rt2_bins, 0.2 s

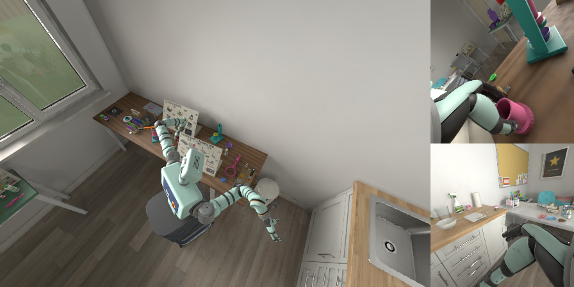R 395 -543 383, 55 -52 -66, -69 -72 -2, 81, tips 13 -10 103, 18 89 104, 3 90 105. L 285 590 60, 0 0 -100, 95 30 0, 40, tips 13 -11 105, 18 -64 106, 3 -65 105. Base. Camera 24 -433 1370, 34 47 -82, 83 -56 2

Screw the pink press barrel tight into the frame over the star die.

0 128 128 128 128 128 128 0 128 128 128 128 128 128 128 128 128 128 128 128 128 128 128 183 129 121 127 128 132 127 128 131 127 128 128 128
